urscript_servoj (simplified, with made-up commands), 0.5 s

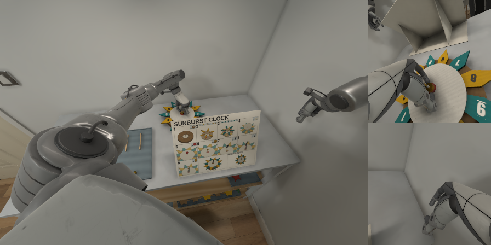R joints 85 49 -81 78 -112 55 -116, 761 -130 1111, 1 14 -99, 99 -10 0, 17, tips 16 28 122, 18 74 124, 7 47 80, -11 44 72. L joints 48 45 -34 43 97 -89 -100, 660 442 893, -1 0 -100, 9 100 0, 17, tips 16 -28 122, 18 -73 123, 7 -48 68, -12 -47 60. Torso joints 851. Base. Head 35 48. Camera 123 47 1547, 54 38 -75, 57 -82 0
right: servoj([1.4750, 0.8629, -1.4147, 1.3614, -1.9627, 0.9682, -2.0181])
right: rq_move(214)
right: set_thumb([0.016, 0.028, 0.122])
right: set_index([0.018, 0.074, 0.124])
right: set_middle([0.007, 0.047, 0.080])
right: set_ring([-0.011, 0.044, 0.072])
left: servoj([0.8459, 0.7855, -0.5922, 0.7560, 1.6857, -1.5575, -1.7408])
left: rq_move(214)
left: set_thumb([0.016, -0.028, 0.122])
left: set_index([0.018, -0.073, 0.123])
left: set_middle([0.007, -0.048, 0.068])
left: set_ring([-0.012, -0.047, 0.060])
set_torso([0.851])
set_base([0.000, 0.000, 0.0000])
set_head([0.6115, 0.8405])

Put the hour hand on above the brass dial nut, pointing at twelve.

right: set_index([0.017, 0.073, 0.123])
right: set_middle([0.006, 0.047, 0.080])
right: set_ring([-0.011, 0.043, 0.072])
left: servoj([0.8434, 0.7906, -0.5904, 0.7697, 1.6867, -1.5594, -1.7318])
left: rq_move(213)
left: set_index([0.018, -0.073, 0.124])
left: set_middle([0.007, -0.047, 0.079])
left: set_ring([-0.011, -0.044, 0.070])
set_base([0.000, 0.000, -0.0002])
set_head([0.6131, 0.8407])
